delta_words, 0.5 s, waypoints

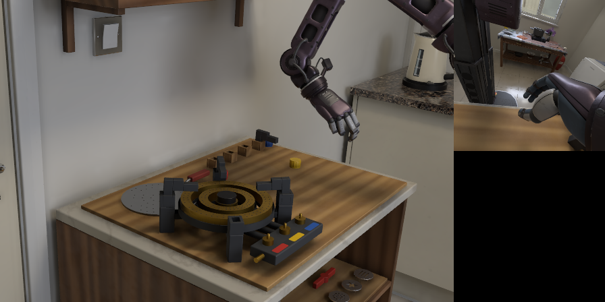R 298 427 1326, 38 90 20, 52 -3 -85, 21, tips 13 22 105, 20 56 105, 5 56 106, -8 33 55, -17 32 50. Base. Camera 613, 2 34 94, 100 -5 0

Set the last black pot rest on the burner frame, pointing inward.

R left 1 near 3 tipaway 0 open 1t500500500i500500500m500501500r500500500l500500500 B485497509
